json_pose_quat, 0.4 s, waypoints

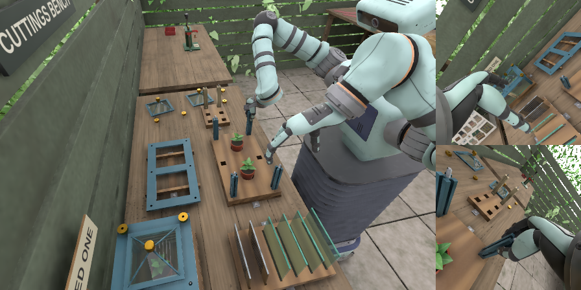R 416 -191 129, 1 -2 -100, 4 -100 2, 15, tips 13 26 104, 20 53 105, 6 53 105. L 496 258 379, 0 0 -100, -100 0 0, 81, tips 13 10 103, 18 -89 104, 3 -90 105. Base. Camera 700 526 690, -14 -71 -69, -98 20 -1
{"right": {"position": [0.416, -0.191, 0.129], "rotation": [0.012, 1.000, 0.019, 0.002], "gripper": 0.015, "thumb": [0.013, 0.026, 0.104], "index": [0.020, 0.053, 0.105], "middle": [0.006, 0.053, 0.105]}, "left": {"position": [0.496, 0.258, 0.379], "rotation": [0.000, 0.707, -0.707, 0.001], "gripper": 0.081, "thumb": [0.013, 0.010, 0.103], "index": [0.018, -0.089, 0.104], "middle": [0.003, -0.090, 0.105]}, "base": [0.000, 0.000, 0.000]}

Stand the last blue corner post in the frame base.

{"right": {"position": [0.416, -0.191, 0.118], "rotation": [0.011, 1.000, 0.019, 0.002], "gripper": 0.000, "thumb": [0.013, 0.029, 0.103], "index": [0.020, 0.052, 0.104], "middle": [0.005, 0.052, 0.104]}, "left": {"position": [0.497, 0.258, 0.379]}}
